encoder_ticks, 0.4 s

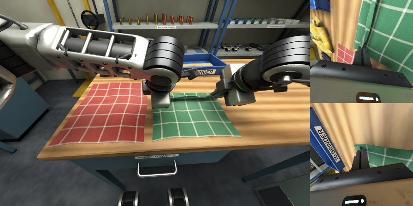R joints 122 71 -111 137 -108 74 -22, 414 -244 877, 57 1 -82, -82 -1 -57, 2. L joints 104 10 -91 114 70 -94 13, 412 -28 879, 57 0 -82, -82 -1 -57, 3. Torso joints 241. Base. Head -3 43. Camera 123 -4 1120, 73 -4 -68, -5 -100 0
3436,2851,781,3606,815,2892,1803,2,3234,2167,1011,3341,2840,983,2198,3,241,0,0,2048,2016,2537

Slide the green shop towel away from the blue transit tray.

3444,2846,772,3599,817,2886,1802,12,3234,2169,1011,3332,2841,986,2188,10,242,0,0,2048,2017,2537
